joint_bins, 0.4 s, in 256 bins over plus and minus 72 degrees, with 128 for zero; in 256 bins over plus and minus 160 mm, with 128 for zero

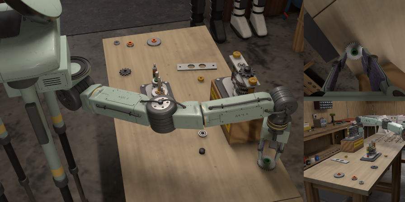R joints 47 98 -88 40 93 -97 -66, 845 -316 56, 0 0 -100, -86 51 -1, 42. Torso joints 606. Base. Camera 338 -1033 1054, 11 73 -68, 98 -19 -4

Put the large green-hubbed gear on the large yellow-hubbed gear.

129 126 128 130 127 129 129 90 128 128 128 128
